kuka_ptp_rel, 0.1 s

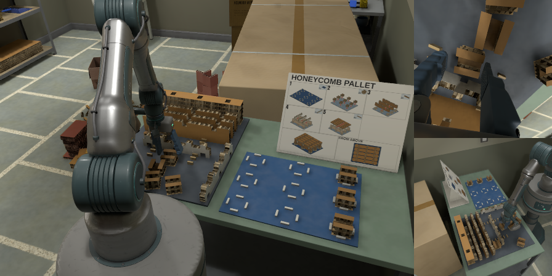R joints 35 46 109 0 25 10, 452 -301 60, 0 0 -100, 71 70 0, 67. Torso joints 251. Base. Camera -543 114 872, 69 -43 -58, -56 -83 -5

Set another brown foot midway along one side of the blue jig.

PTP_REL {A1 0.14, A2 0.73, A3 0.00, A4 0.00, A5 -0.74, A6 -0.14}
